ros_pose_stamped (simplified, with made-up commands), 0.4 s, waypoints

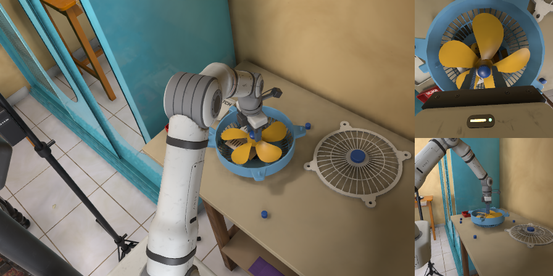R 586 211 98, 1 1 -100, -32 -95 -1, 37. Camera 20 -334 1095, 36 51 -78, 68 -72 -16
pose: {position: {x: 0.5861, y: 0.2109, z: 0.0981}, orientation: {x: -0.986, y: 0.165, z: -0.004, w: 0.003}}
gripper: {position: 0.0375}

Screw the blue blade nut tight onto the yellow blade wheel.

pose: {position: {x: 0.5863, y: 0.2108, z: 0.0979}, orientation: {x: -0.971, y: -0.239, z: -0.006, w: 0.000}}
